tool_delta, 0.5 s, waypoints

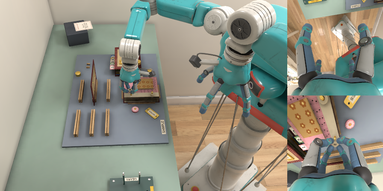R -31 797 734, 0 100 0, -83 0 -55, 15, tips 0 -14 123, 14 0 123, 0 15 123, -14 0 123. L 215 486 432, 0 100 0, -65 0 76, 126, tips 0 73 123, 73 0 123, 0 -73 123, -73 0 123. Base. Camera 883, 2 75 66, 100 -3 0

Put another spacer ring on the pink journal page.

R502497521500500500497t500502499i498500499m500498499r502500499 L500501499500500500500 B500500500
